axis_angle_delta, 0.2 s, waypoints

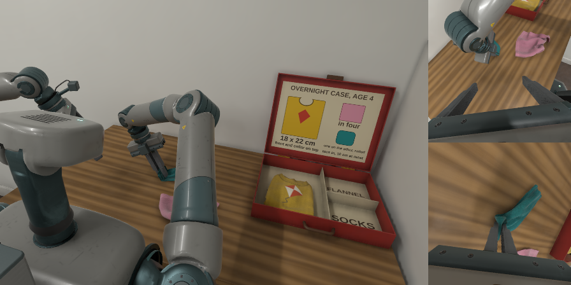R 595 61 18, 9 -40 -91, 21 -89 41, 9. L 446 224 190, 32 -42 -85, -79 -62 1, 128. Base. Camera -207 -337 651, 85 21 -48, 27 -96 6

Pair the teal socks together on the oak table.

right position: 0.2 -0.6 1.0; rotation: 0.82 0.23 0.53 8.5; gripper: 0.5
left position: 0.0 0.0 0.0; gripper: 12.8
base: 0.0 0.0 0.0
